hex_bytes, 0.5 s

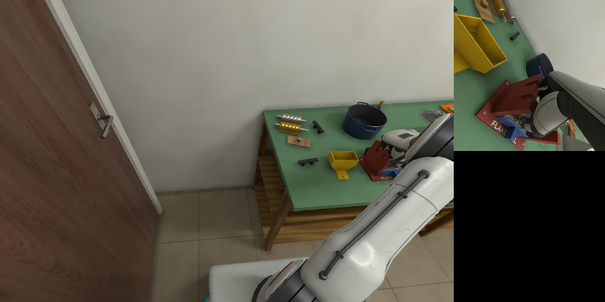R 700 705 588, 38 92 6, -11 -2 99, 22, tips 21 37 176, 21 97 179, 9 63 97, -15 59 87, -31 56 79. Base. Head -5 48. Camera 767, 0 74 67, 100 0 0

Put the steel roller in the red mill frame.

7B9802750800800800D388008008008008008008028028328027F983D8057FF820800800800800800
